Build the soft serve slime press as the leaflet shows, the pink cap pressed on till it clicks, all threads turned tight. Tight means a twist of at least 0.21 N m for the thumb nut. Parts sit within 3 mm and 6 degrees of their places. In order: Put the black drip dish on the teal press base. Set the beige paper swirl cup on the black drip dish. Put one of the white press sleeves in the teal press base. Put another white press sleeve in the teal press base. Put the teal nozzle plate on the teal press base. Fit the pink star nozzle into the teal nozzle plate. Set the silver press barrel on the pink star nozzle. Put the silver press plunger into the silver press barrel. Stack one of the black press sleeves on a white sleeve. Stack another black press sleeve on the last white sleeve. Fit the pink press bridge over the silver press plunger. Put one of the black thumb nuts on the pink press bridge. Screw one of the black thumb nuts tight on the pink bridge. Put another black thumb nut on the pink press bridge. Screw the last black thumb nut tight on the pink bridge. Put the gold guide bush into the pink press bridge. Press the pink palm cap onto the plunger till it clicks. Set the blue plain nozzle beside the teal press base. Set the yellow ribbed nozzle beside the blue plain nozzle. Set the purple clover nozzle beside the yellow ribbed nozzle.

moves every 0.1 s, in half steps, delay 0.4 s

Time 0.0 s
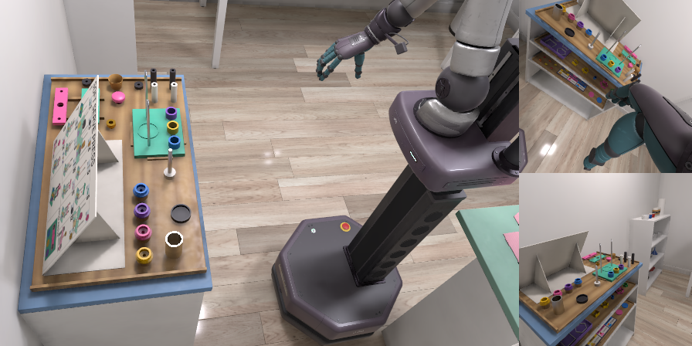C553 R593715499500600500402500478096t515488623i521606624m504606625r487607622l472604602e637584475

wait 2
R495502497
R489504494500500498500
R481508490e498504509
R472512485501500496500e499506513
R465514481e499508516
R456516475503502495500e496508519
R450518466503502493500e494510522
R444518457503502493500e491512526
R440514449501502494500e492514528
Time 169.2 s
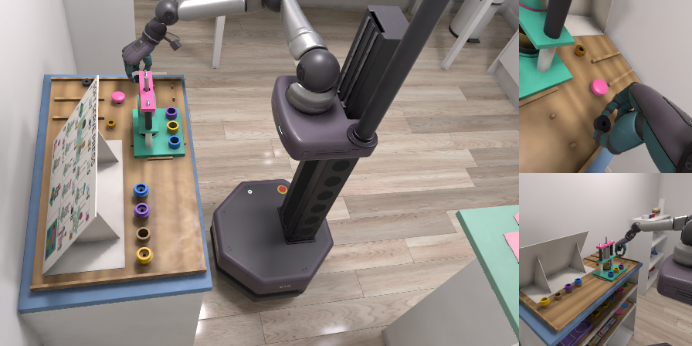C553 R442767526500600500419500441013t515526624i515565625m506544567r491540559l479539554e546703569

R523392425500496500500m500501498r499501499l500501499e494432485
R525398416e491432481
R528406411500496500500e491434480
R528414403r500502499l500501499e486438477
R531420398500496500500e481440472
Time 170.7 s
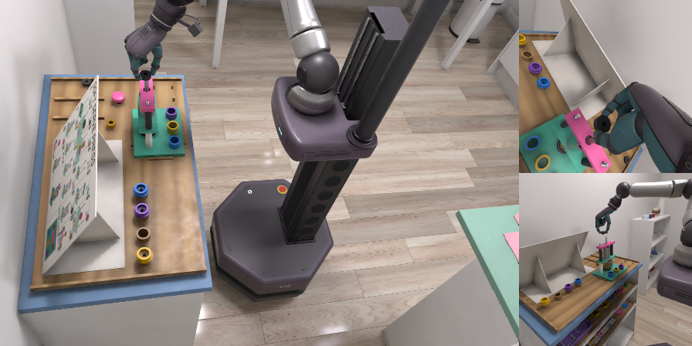C553 R458714469500600501424500435013t515526624i515565625m507545563r490543556l478542551e538662554

hold
R502500500
hold
hold
hold
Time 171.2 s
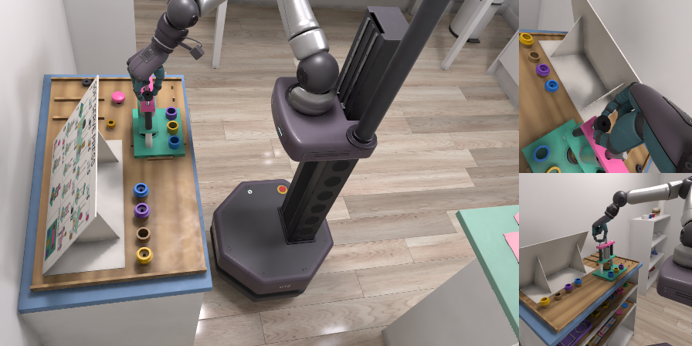C553 R460723463500600500425500434013t515526624i515565625m507545563r490543556l478542551e534661551

hold
R502498501
hold
R502500501
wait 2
R502500500
R502504500
R502506500
R502508500
R502506500
R502506500
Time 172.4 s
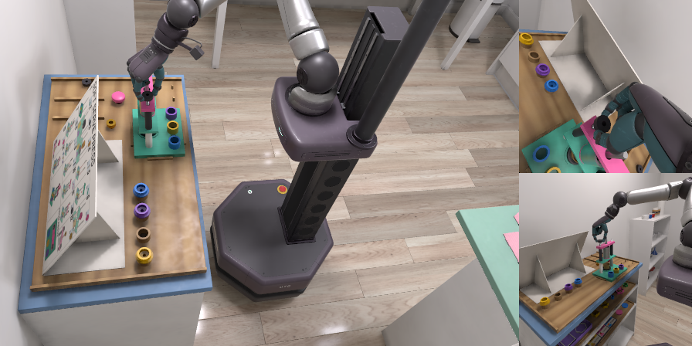C553 R460724463500600500425500434013t515526624i515565625m507545563r490543556l478542551e534661552

R504506499
R504508499
R504510499
R502510500
R502508500
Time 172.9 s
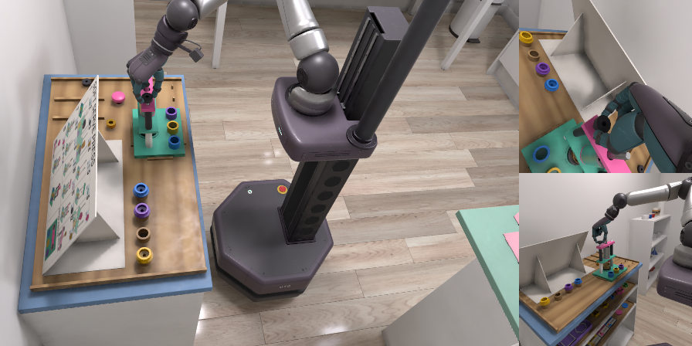C553 R459726463500600500425500434013t515526624i515565625m507545563r490543556l478542551e533662552

hold
R502502501
hold
hold
R502502500500534500500t502516496i503484495e511448471
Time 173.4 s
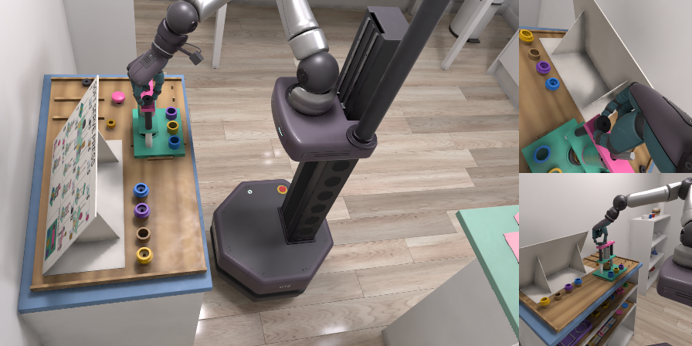C553 R460728463500600500425500434013t515526624i515564625m507545563r490543556l478542551e533662551

R502502500500568500500e521396431
R502502500500594500500t502515496i502485495
R502502501500604500500e514376377
R502500501500610502500
R500500502500618502500i502485496e477434376
R500498502500624502500
R501498504500630502500e436490394
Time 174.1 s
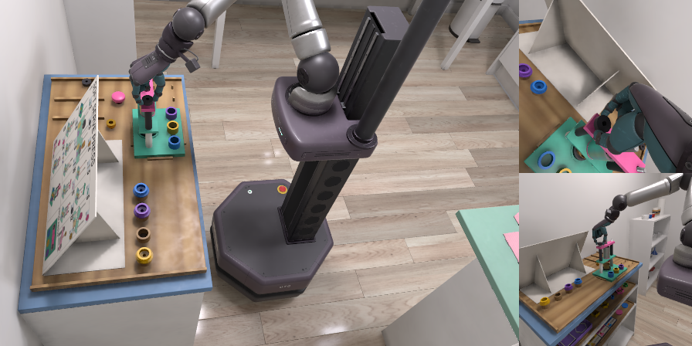C553 R459728463501600500408501461013t515526624i516565625m507545563r490543556l478542551e536648542

R503498503502632501500
R502498501502632501500e416526415
R502498501502632500500
R502498501502632500500e423546434
R504498501502624500500
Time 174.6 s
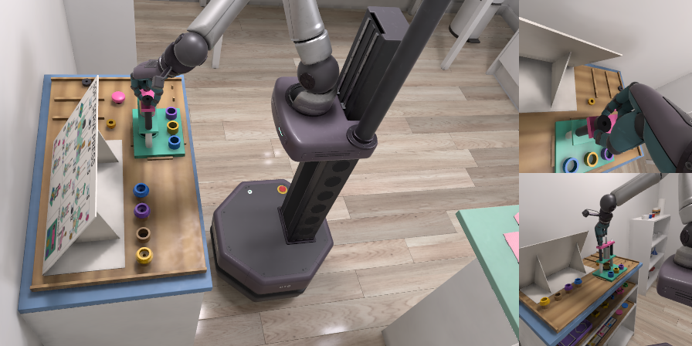C553 R459728463501600499412501548013t515527624i515565625m507545563r490543556l478542551e530634516

R504498501502586500500
R504498499502544500500
Rt502513497
hold
hold
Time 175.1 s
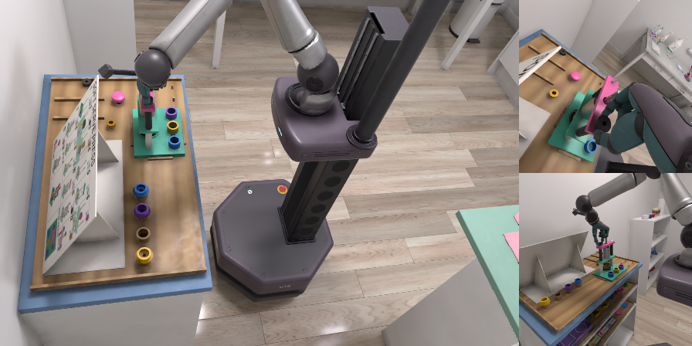C553 R459728463500600500492500600013t515527624i515565626m507545563r490543556l478542551e514641500

Rt501510498i502488497
Rt500503499i500496499
Rt500499500i500501500
R502498500t500497500i500503500
Rt500495500i500504500
Rt499493500i500507499m500499505r500498504l501498504
Rt499496500m500498507r500499504l500499503
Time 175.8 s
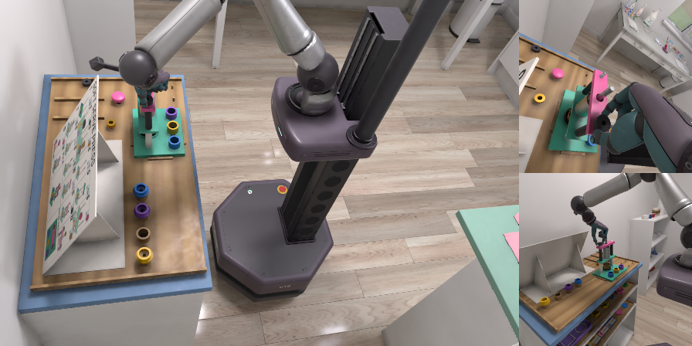C553 R459728463500600501512499599014t516526624i515566626m507545563r490543556l478542551e511643497

Ri500503499m500499509r500498507l501498506
R502498501500492500500m500500506
R502500501498456500500i500499500m500501504r500500504l500499502
R500498502498414500500m500501502r500500502l500500502
R503498503500386500500m500500502r500500502e564454544
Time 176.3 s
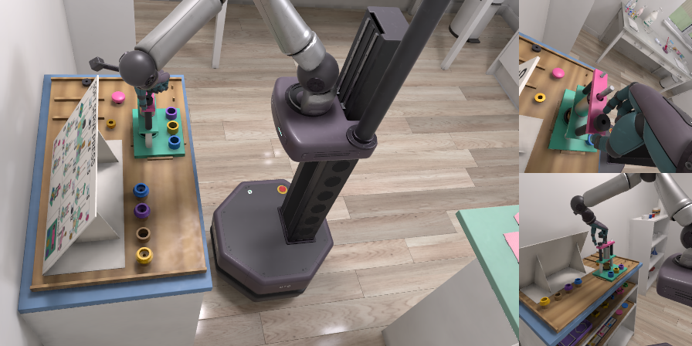C553 R459728463500600501512499599024t515520624i515574625m507543568r490541559l478541554e511643497

R503498503500374500500
R502500501500372500500r500500502l501500501e576464568
R502500500500372500500l501500501
R504500499500372500500e574486587
R504500501500372500500
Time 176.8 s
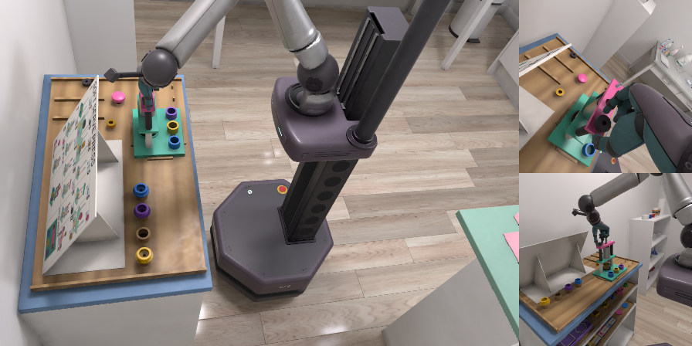C553 R459728463500600500461500592024t515520624i515574625m507544574r490541565l478540558e518637501

R504498501498378500500e549528610
R502498501498386500500e527556623
R500496502496392501500
R500498502496398501500e487620635
R499496502496400501500
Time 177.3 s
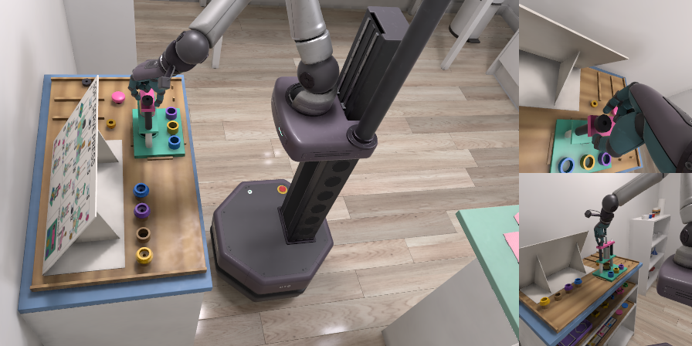C553 R459728463501600501402501518024t515520624i515574625m507543574r490541566l479539559e534632518

R500498502498398500500e458668607
R500498502498394500500
R502500501500388500500e434666542
R502498500500380500500
R504500499500374500500e411620474
